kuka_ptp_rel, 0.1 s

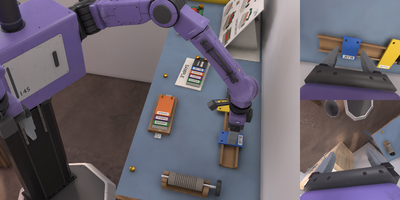R joints 151 60 65 119 -6 -127 102, 362 -223 392, 0 0 -100, 0 100 0, 94. L joints 116 19 -4 68 8 -56 30, 584 409 57, -1 0 -100, -49 87 0, 68. Torso joints 779. Base. Camera 905 -367 1018, -47 52 -71, 74 67 0

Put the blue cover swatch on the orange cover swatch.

L: PTP_REL {A1 -0.04, A2 0.01, A3 0.02, A4 -0.06, A5 0.00, A6 -0.03, A7 0.01}
